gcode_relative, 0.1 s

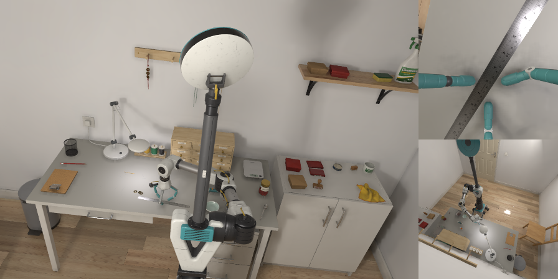R 557 204 -22, -2 0 -100, 99 -13 -2, 46, tips 0 -29 167, 25 15 167, -26 15 167. Base. Camera -927 41 1503, 83 -4 -56, 3 -99 10

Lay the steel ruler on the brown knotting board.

G91 G1 X0.0 Y0.0 Z0.0 A0.0 B0.0 C0.0 S47.6
M100 (thumb) 0.0 -0.4 1.2
